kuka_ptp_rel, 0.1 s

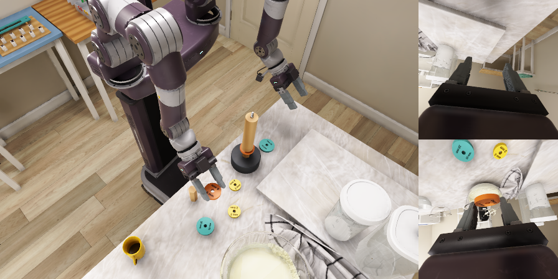R joints 11 29 45 111 0 -50 0, 462 -264 187, 69 -13 -71, 18 98 0, 50. L joints 2 29 45 109 -1 -50 1, 479 201 186, 72 1 -70, -2 100 -1, 70. Torso joints 904. Base. Camera 697 -547 981, -37 43 -82, 78 63 -2

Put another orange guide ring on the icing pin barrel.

R: PTP_REL {A1 -1.93, A2 -3.05, A3 -0.83, A4 2.43, A5 -0.79, A6 1.46, A7 0.61}
R: GRIP(40.5)
L: PTP_REL {A1 1.06, A2 -0.09, A3 -0.52, A4 -0.31, A5 0.08, A6 1.05, A7 0.10}
